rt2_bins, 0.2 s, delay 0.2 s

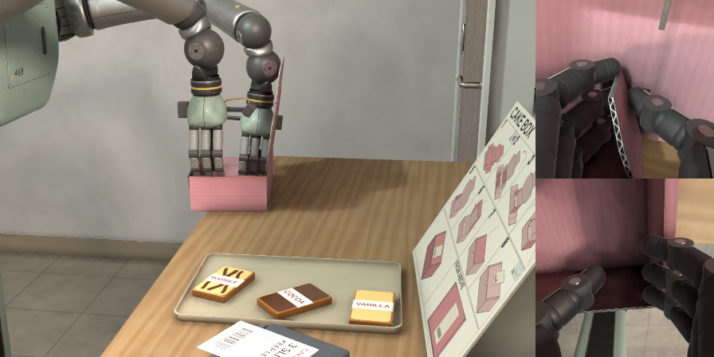R 539 -86 83, 1 -1 -100, 11 -99 1, 29, tips 0 -25 145, 23 21 147, 0 22 147, -23 22 146. L 588 91 21, -11 -10 -99, -19 98 -8, 0, tips 0 10 143, 23 -12 146, 0 -6 147, -23 1 143. Base. Camera 914 -1470 508, -18 94 -30, 98 18 -2

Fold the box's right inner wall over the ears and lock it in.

0 128 128 127 128 128 128 173 128 128 128 128 129 127 128 129 128 128 129 128 128 128 128 128 128 128 255 128 128 128 128 128 128 128 128 128 128 128 128 128 128 128
